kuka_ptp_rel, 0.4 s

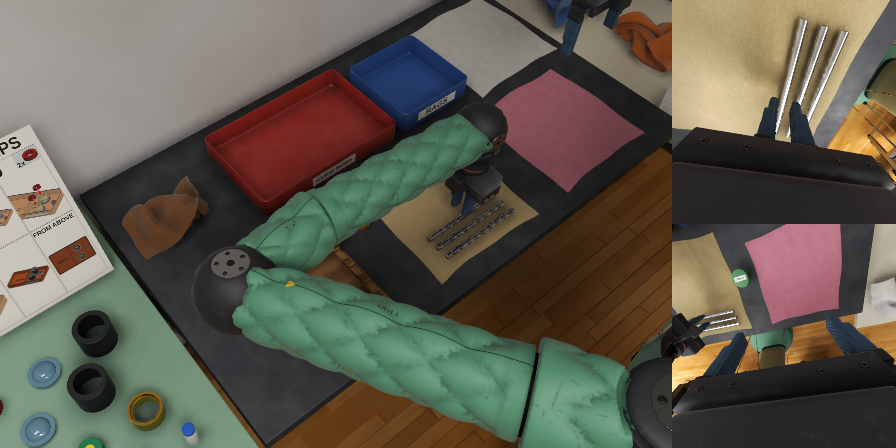R joints 103 64 -87 124 -77 99 -119, 611 -301 288, 0 0 -100, 0 -100 0, 110. L joints 84 32 -94 122 81 -86 0, 587 -5 50, 1 0 -100, -100 1 -1, 17. Torso joints 665. Base. Camera 106 683 1091, 46 -37 -81, -62 -78 0

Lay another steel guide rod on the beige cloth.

R: PTP_REL {A1 -0.05, A2 0.03, A3 -0.03, A4 -0.01, A5 -0.05, A6 -0.04, A7 -0.04}
L: PTP_REL {A1 1.21, A2 8.17, A3 -0.03, A4 1.23, A5 1.20, A6 0.63, A7 -6.99}
